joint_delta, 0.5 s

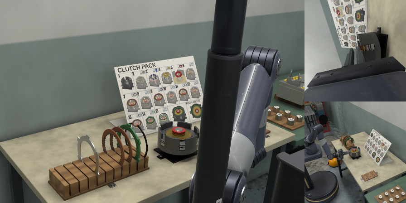R joints 61 56 101 116 75 -78, 470 -343 117, 100 -1 -8, -8 -15 -99, 10. Torso joints 494. Base. Camera -461 567 749, 75 -54 -38, -56 -82 5

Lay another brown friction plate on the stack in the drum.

R451352544394386457501 B500500500
